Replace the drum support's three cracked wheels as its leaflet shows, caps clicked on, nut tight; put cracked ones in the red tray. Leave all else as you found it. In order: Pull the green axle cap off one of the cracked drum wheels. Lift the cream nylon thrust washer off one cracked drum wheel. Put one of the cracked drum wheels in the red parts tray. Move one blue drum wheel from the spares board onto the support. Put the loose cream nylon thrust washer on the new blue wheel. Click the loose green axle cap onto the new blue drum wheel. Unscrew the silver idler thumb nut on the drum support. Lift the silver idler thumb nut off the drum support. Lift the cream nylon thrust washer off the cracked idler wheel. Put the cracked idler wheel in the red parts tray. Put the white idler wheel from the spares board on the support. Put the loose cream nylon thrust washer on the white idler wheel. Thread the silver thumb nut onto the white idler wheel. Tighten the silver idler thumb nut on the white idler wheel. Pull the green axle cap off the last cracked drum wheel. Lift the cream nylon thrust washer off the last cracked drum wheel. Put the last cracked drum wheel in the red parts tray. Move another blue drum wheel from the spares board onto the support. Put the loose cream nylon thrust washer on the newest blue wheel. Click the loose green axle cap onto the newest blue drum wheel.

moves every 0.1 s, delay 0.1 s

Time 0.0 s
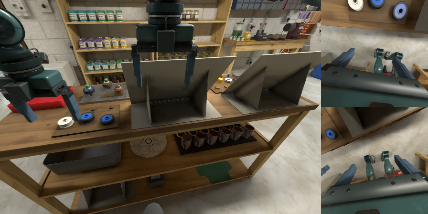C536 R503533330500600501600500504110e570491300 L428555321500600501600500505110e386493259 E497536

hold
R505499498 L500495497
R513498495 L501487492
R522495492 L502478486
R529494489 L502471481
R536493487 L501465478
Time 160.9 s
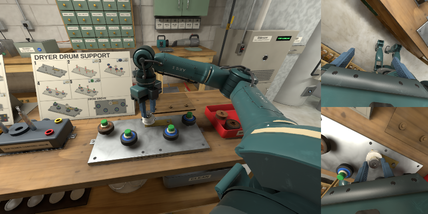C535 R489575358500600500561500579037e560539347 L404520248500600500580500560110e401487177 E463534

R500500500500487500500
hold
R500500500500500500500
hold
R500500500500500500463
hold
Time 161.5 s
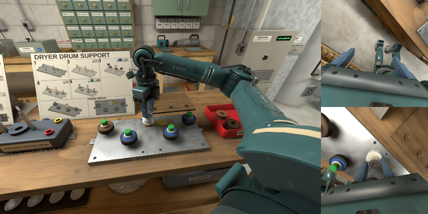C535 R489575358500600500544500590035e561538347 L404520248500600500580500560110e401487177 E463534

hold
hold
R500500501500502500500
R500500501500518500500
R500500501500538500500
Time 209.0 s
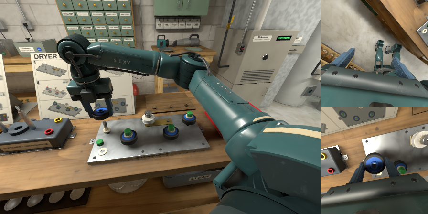C535 R449566345498599512599500515055e522528345 L405520248500600500580500560110e401487177 E463534

R500522500
R500523500
R500523500
R500522500
R500517500500501501500
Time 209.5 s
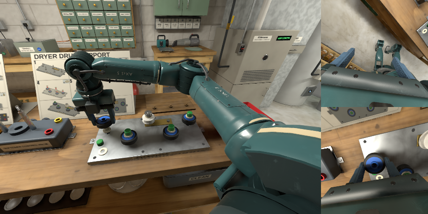C535 R449577345498599512599500515055e523534346 L405520248500600500580500560110e401487177 E463534

R500512500
R500506500
hold
hold
R500501500500499500513
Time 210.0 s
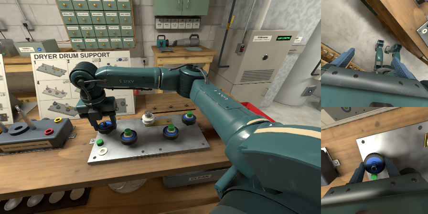C535 R449582345498599512599501514055e524537346 L405520248500600500580500560110e401487177 E463534

hold
hold
hold
R500495500
R500487500
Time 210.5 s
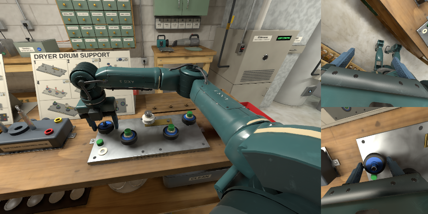C535 R449583345498599512599501515068e524537346 L405520248500600500580500560110e401487177 E463534

R500478498
R501472496
R502477486498500499500e499485498
R505488470495500498500
R506497462494500498500
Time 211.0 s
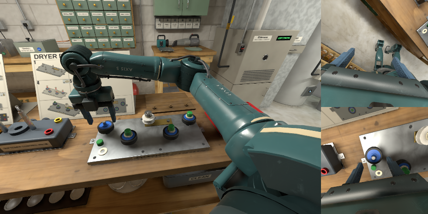C535 R449571341498599510599500515068e523531345 L405520248500600500580500560110e401487177 E463534

R506502463493500499500
R505506469494500499500
R504509477496500499500
R502510486
R501510493499500500500
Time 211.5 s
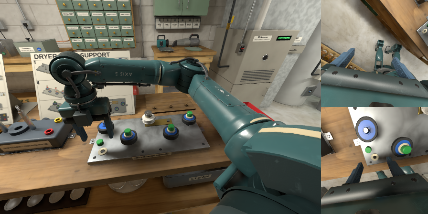C535 R452574324500600501599500515068e522532345 L405520248500600500580500560110e401487177 E463534

R500508497
hold
hold
hold
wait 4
R500505501500500500476
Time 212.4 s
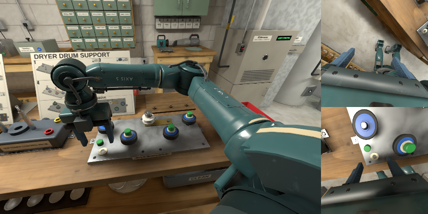C535 R452576323500600500599500515068e522534345 L405520248500600500580500560110e401487177 E463534

R500511501
R500516500
R500517500
R500517500
R500515500
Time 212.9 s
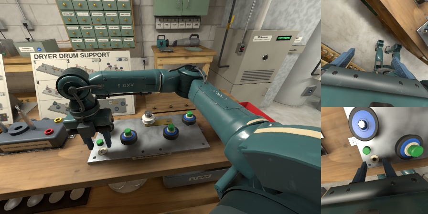C535 R452583323500600500599500515044e522537346 L405520248500600500580500560110e401487177 E463534

R500511500
R500507500
R500504500
hold
hold
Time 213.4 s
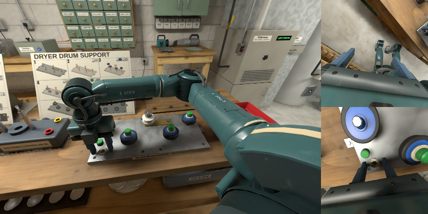C535 R452588323500600500599500515044e523540346 L405520248500600500580500560110e401487177 E463534

hold
R500500500500500500460
R500500500500500500460
R500500500500500500460
hold
hold
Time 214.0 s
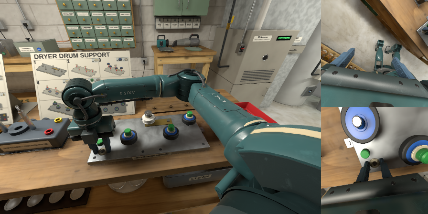C535 R452588323500600500599500515029e523540346 L405520248500600500580500560110e401487177 E463534

hold
R500495500
R500488500
R500480500
R500473500
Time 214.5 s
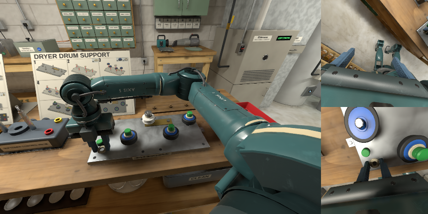C535 R452585323500600500599500515029e523539346 L405520248500600500580500560110e401487177 E463534

R499469503
R499470509
R498476518
R496484528
R495491533
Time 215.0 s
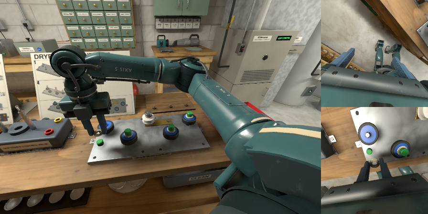C535 R451570329500600500599500515029e522532345 L405520248500600500580500560110e401487177 E463534

R495497531
R496501527
R496502522
R497504516
R498505509
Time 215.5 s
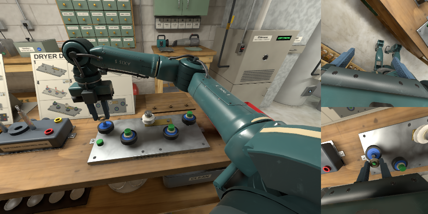C535 R449569344500600500599500515029e522531345 L405520248500600500580500560110e401487177 E463534

R499505504
hold
hold
hold
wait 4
R500505501500501500500
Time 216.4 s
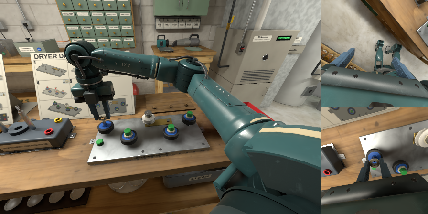C535 R449570345500600500599500515029e522532345 L405520248500600500580500560110e401487177 E463534

R500511501
R500514501
R500514500
R501511500
R500509500
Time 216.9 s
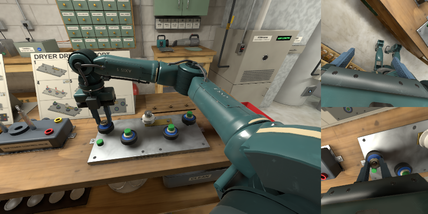C535 R449576346500600500599500514029e522534346 L405520248500600500580500560110e401487177 E463534

R500504500
hold
hold
R500500500
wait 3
R500500500500500500511
hold
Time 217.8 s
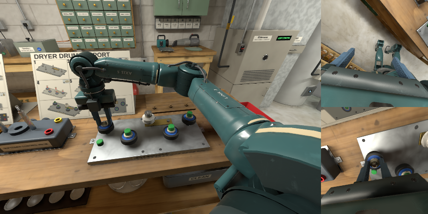C535 R449577346500600500599500514029e522535346 L405520248500600500580500560110e401487177 E463534

hold
hold
hold
R500494500
R500487500
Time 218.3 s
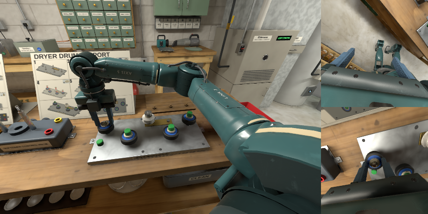C535 R449577346500600500599500514040e522535346 L405520248500600500580500560110e401487177 E463534

R499484492
R499487482
R498493475
R497500473
R497506477
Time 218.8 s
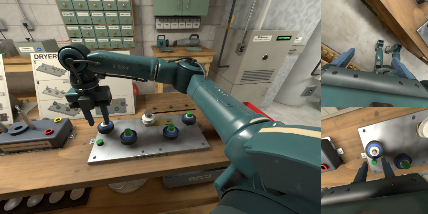C535 R448571337500600500599500514040e521532345 L405520248500600500580500560110e401487177 E463534

R498511484
R499512492
R500509497
R500505499
hold
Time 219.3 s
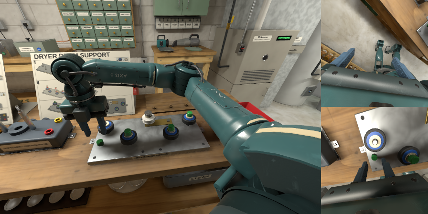C535 R447576331500600500599500514040e519534345 L405520248500600500580500560110e401487177 E463534

hold
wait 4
R500508500
R500516500500499500500
R501520500
R501520500
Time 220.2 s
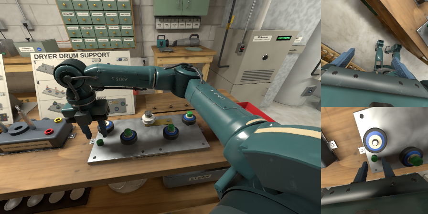C535 R447580331500600500599500515040e519536345 L405520248500600500580500560110e401487177 E463534

R500517499
R500511500
R500506500
R500502500
hold
